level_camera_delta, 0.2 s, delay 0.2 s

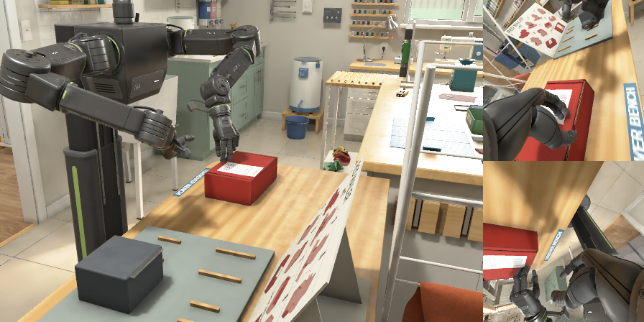R -135 359 1115, 56 2 83, -54 76 35, 13, tips 13 21 105, 13 57 105, 6 37 62, -8 33 55, -18 33 50. L -52 441 1248, -5 99 9, -45 -10 89, 27, tips 13 -20 104, 20 -59 105, 6 -60 105, -8 -34 55, -18 -33 50. Base. Camera 535, 1 34 94, 100 -2 0

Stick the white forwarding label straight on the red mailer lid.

R500500500500500500520t500487500i500514500m500500500l500500500 L492447554500500500524t500512500i500487500m500488500r500500500l501500500 B500500500
